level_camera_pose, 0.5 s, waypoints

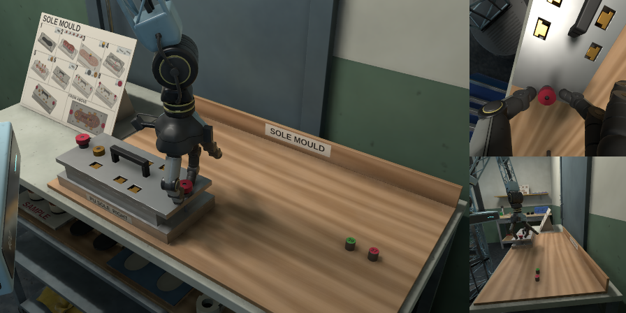R -108 618 830, 0 100 0, 30 0 95, 43, tips 0 -34 175, 30 122 159, 0 32 178, -30 122 159. Base. Camera 729, 0 55 84, 100 0 0
R473655457500600500530500595043t500500500i500500500m500500500r500500500 B500500500

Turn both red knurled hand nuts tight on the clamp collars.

R473653457500600500531500595031t500507501i500503498m500493501r500502498
